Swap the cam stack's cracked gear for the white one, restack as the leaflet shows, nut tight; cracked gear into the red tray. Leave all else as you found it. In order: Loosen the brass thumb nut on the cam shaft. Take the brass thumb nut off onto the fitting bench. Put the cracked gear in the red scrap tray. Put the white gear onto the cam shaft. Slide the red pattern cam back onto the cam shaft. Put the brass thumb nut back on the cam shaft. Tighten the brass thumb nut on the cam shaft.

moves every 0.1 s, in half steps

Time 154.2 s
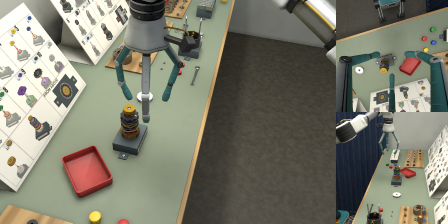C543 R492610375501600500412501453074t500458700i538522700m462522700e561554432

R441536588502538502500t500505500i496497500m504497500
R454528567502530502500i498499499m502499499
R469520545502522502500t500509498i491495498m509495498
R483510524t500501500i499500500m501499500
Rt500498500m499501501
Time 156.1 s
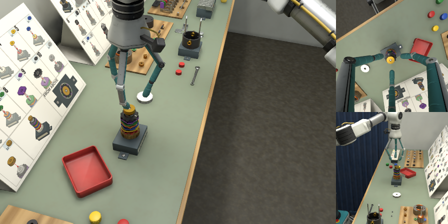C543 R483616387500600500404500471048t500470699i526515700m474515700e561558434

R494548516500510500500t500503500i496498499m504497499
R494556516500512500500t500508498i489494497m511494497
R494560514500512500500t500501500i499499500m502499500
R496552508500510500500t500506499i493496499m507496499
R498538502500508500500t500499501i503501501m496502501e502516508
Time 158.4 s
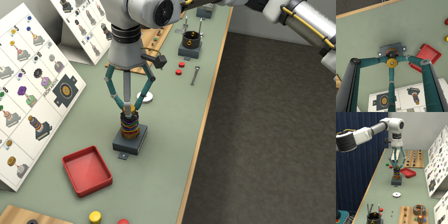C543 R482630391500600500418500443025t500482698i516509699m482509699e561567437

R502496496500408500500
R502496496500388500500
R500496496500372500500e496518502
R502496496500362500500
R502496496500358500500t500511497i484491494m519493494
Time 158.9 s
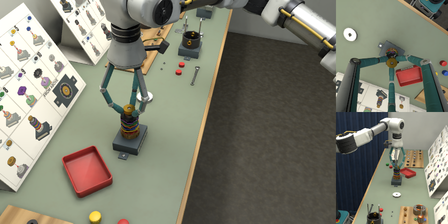C543 R482630391500600500473500404025t500482698i516509699m483509699e560569437

R502496496500356500500t500509497i487492495m517494495e496520502
R502496496500354502500t500511496i485491494m519493493
R502496496500354502500t500513496i482489493m521492493
R502496496502354502500t500515495i480489492m523491492e496518502
R502496496502354500500
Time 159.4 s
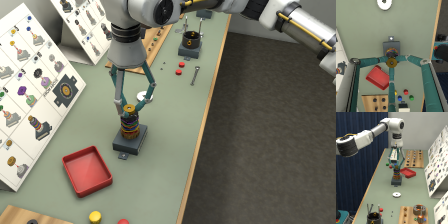C543 R482630391500600500575500434024t500481698i516508699m483509699e559573438

R502496496502354500500e496512500
R502496496500354500500m522491492
R502496496500358500500
R504496496500374500500e496514500
R504496496500396500500
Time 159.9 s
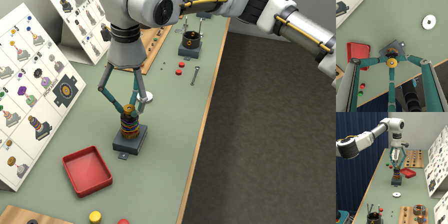C543 R481630391500600500596500528024t500482698i516508699m484509699e558576438

R504496496500432500500
R504496496500464500500
hold
Ri478490492
hold
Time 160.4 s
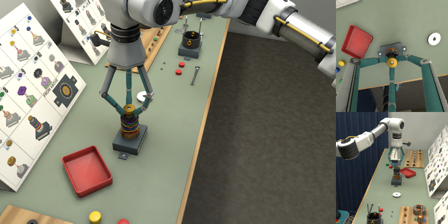C543 R481630391500600500583500555024t500482698i517508699m484509699e558577438

hold
R502496496500508500500t500508498i489495496m511495496
R502496496500520500500t500499500i500499500m500500501
R502496496500546500500i501500500m499500500
R502496496500572500500t500499500i501501500m499500500e502492500
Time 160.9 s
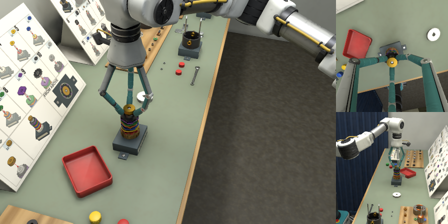C543 R482629391500600500591500542028t500480698i520508699m483510699e558577438

R502498498500600500500t500499500i500502500m498501500
R502498498500620500500t500499500m498501500
R502498498500632500500e506488502
R502498498500638500500
R502498498500638500500
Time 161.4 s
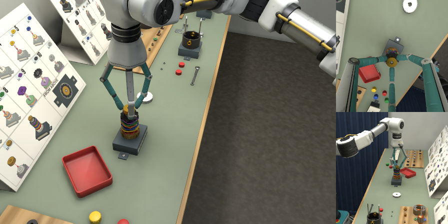C543 R482630391500600500591500458031t500478698i519510699m481511699e559574438

R502498496500640500500e504486500
R500496498500640500500
R500496498500640500500
R500496496500638500500e504482498
R502498496500638498500i501501500m499501500
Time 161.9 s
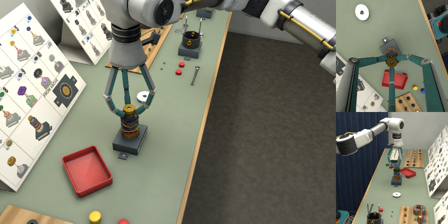C543 R482630391500600500525500403031t500478698i519510699m481511699e560571438

R502496496500640500500t500499500i502502500
R502498496500640500500m499501500e506486500
R500498498500640500500t500499501
R500496498500640500500t500499501m499500500
R502498498500640500500e502482496
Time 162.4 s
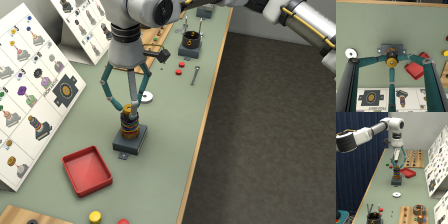C543 R482629391500600500426500433035t500477699i521511699m479512699e560567437

R502498496500638500500t500499500
R502496498500638500500i500501500
R502496496500638500500e504482498
R500498498500640500500
R500498496500640500500
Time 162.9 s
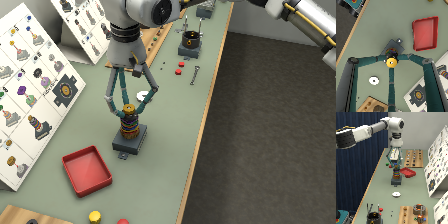C543 R482629391500600500401500515036t500476699i521512699m479512699e561563436

R502498496500640500500e504478494
R502498498500640500500
R502496498500638502500
R502496498500638500500e508474494
R502496496500638500500
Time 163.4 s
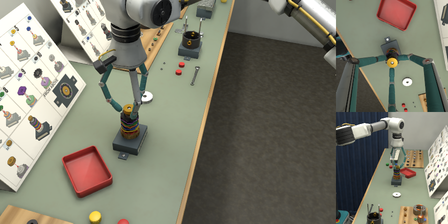C543 R482630391500600500467500594036t500476699i521512699m479512699e562558435

R500496496500638500500
R500498496500624500500
R500498498500602500500
R502498498500566500500
hold
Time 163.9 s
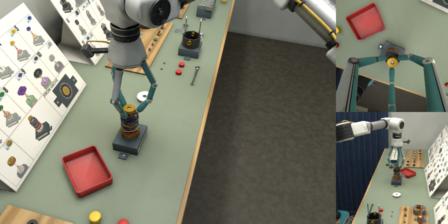C543 R482629390500600500539500592036t500476699i521512699m479512699e563554434

R502498498
R500498498500504500500
hold
hold
R502496496502494500500t500505500i496498500m504498500e500498498
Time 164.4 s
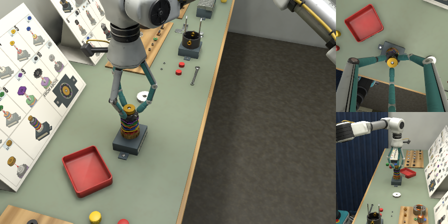C543 R481630391500600500542500591036t500476699i521512699m479512699e563554434

R502496496502488500500e500498498
R502496496500480500500t500504500i496498500m504498500
R500496498500470500500t500503499i496497499m504498499
R502498498500446502500t500507498i490494497m510495497
R500498498500418502500t500509497i488492495m512493495
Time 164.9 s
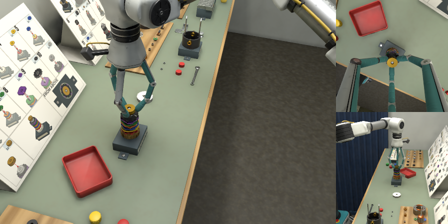C543 R481629391500600500521500598026t500482699i516511699m483509699e563555434

R502498498500390500500t500510497i487491495m514493495e496522508
R502496498500372500500i488490495m515494495
R500496496500360500500
R500496496500356500500e492530508
R500496496500354500500t500510497i488489495m516494495
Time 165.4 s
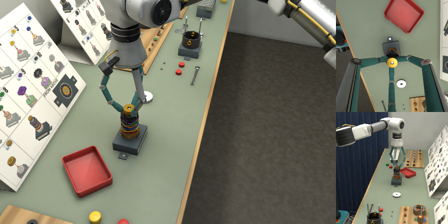C543 R482630391500600500442500582025t500482699i516511699m483508699e562560435

R500496496500354500500t500509497i489490495m514494495e494522504
R502498496500354502500t500511496i487489494m517493494
R500496496500354502500t500513496i485487494m519492494
R500496496500354500500t500515495i483487493m521491492e496524506
R500496496502352500500
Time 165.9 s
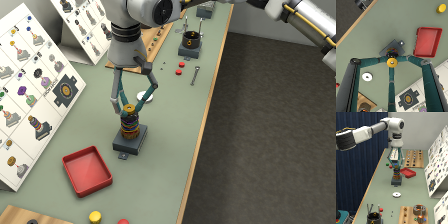C543 R482629391500600500400500493025t500482698i516510699m484508699e561564437

R500496496502352500500
R502496496500352500500i483487493m520492493e496522504
R502496496500354500500
R502496494500354500500
R502496494500354500500t500513496i485488494m518493494e498520504
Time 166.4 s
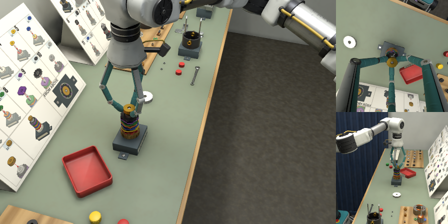C543 R481629391500600500465500406024t500482698i516510699m484508699e560569437

R502496496500352500500t500515495i483486493m520492493
R502496496500352500500
R502496496500354500500e496520502
R502496496502354500500
R502496496502354500500e498516502
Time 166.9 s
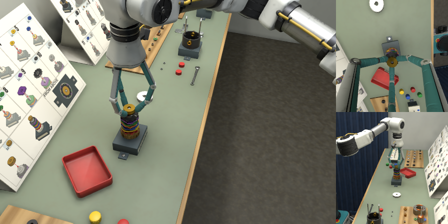C543 R481629391500600500555500416024t500482698i516510699m484509699e559572437

R504496496500352500500t500509498i489490496m513495496
R502496498500352500500e498516502
R502496498500354500500t500510497
R502498498500358502500e498514502
R502498498500372500500
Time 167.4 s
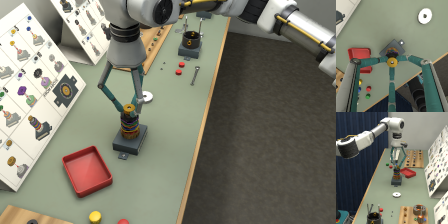C543 R481629391500600500600500505025t500482699i517510699m484509699e558575437

R502498498500394500500
R502498498500432500500
R502498498500464500500
hold
hold
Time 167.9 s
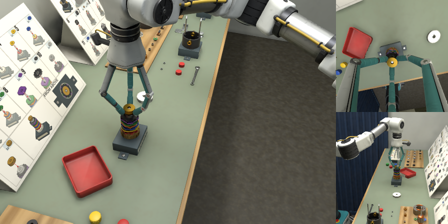C543 R482629391500600500586500551025t500481699i517510699m484509699e558577438

hold
hold
Ri487491495m513494496
hold
R502498500
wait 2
R502498500500508500500t500505499i494496498m506497498
R502498498500520500500t500501500i500500501m501500500
R500498498500546500500t500499500i501501500m499501500e504496502
R500498498500572500500t500499500i501501500m499501500
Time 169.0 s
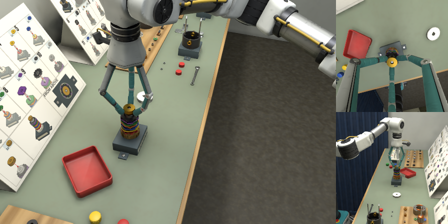C543 R482629391500600500589500546027t500480699i518510700m483509699e558577438

R500498498502600500500t500498500i502501500m498501500
R502498498502620500500i502501500e504486500
R502496496500630500500
R502496496500636500500
R502498498500638500500m498501500e504486500
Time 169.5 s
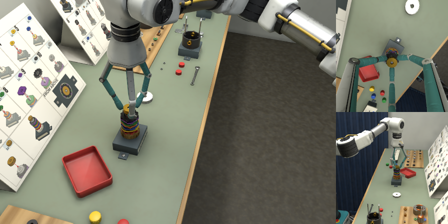C543 R482629391500600500593500463032t500478699i520511699m481511699e559574438

R500498498500640500500t500499500i501501500
R500496498500638500500t500498500
R502496496500638500500e506484500
R502498496500638500500
R502498496500640500500
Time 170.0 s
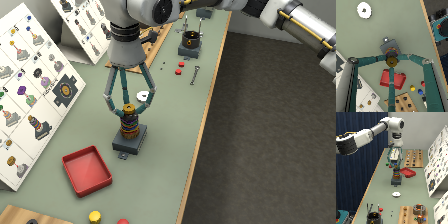C543 R481629391500600500530500405036t500476699i521512699m479512699e560571438

R502498498500640500500e502486498
R500498498500640500500
R500498498500638500500
R502496496500638500500e502482496
R502498498500638500500
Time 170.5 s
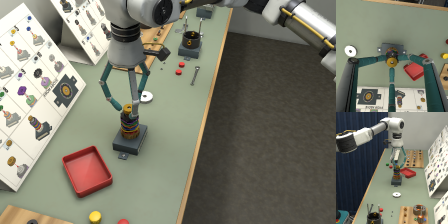C543 R481629391500600500430500429036t500476699i521512699m479512699e560568437

R502498498500638500500
R502498498500640500500e506480498
R502498498500640500500
R502496496500640500500
R502496496500638500500e502480494
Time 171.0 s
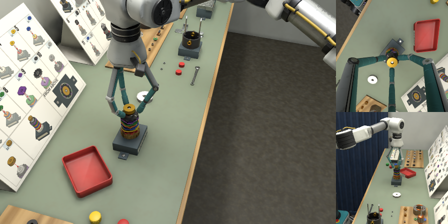C543 R482629391500600500402500519036t500476699i521512699m479512699e561563436

R500498496500638500500
R500498498500638500500
R502496496500638500500e506476494
R502496498500638500500
R502496498500640500500
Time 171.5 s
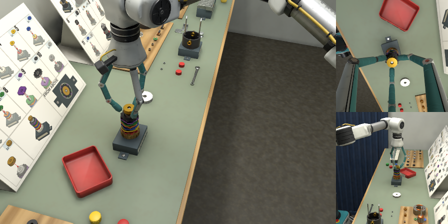C543 R482629391500600500461500592036t500476699i521512699m479512699e562558435

R502498498500636500500
R500498498500622500500e506480494
R500496498500602502500
R502498496502568500500
hold
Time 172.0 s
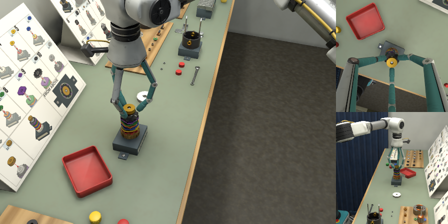C543 R482629391500600500540500592036t500476699i521512699m479512699e563554434

hold
hold
hold
hold
R500496498500494502500t500504500i496497500m504498500
R500496498500488502500
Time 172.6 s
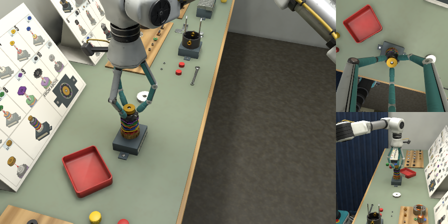C543 R482629391500600500545500589036t500476699i521512699m479512699e563554433

R502496498500480500500t500504500i496498500m504498500
R502498496500470500500i496498499m504498499
R502498496500446500500t500507498i491495497m509495497
R502498498500420500500t500510497i487492495m513492495e498520508
R502498498500394500500t500510497i487491495m514492495
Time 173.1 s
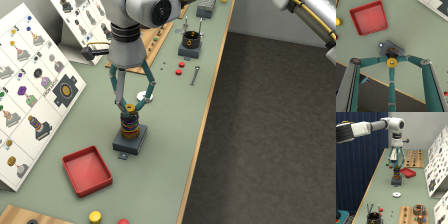C543 R481629391500600500517500598026t500481699i516510699m483509699e563556434

R502496498500378500500m514493495e496524508
R502496498500368500500i488491495
R502496498500366500500e494522506
R502496498500364500500
R502496496500364500500
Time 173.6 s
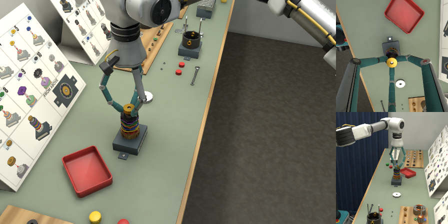C543 R481629391500600500433500575025t500481699i516509699m484509699e562560436

R502498498502364500500e492524508
R502498498502364500500
R502496498500364500500
R502496498500364500500e494524504
R502496498500364500500
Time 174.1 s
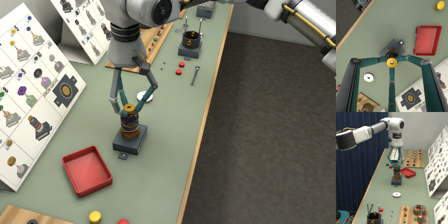C543 R481629391500600500401500488025t500481699i516509699m484509699e561565437

R502496498500364500500e496514502
R502498498500364500500
R502496498500364500500
R502496498500364500500e498520504
R502496498500364502500
